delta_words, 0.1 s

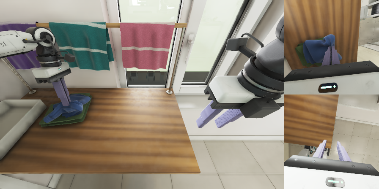R 201 274 180, 0 98 17, 100 0 0, 46. L -340 350 335, 0 97 -24, 3 -24 -97, 4. Base. Head 0 42. Camera 467, 0 67 74, 100 0 0

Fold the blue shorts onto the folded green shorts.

R right 0 L down 2 near 1 tipaway 0 close 4 B500500500 E499500
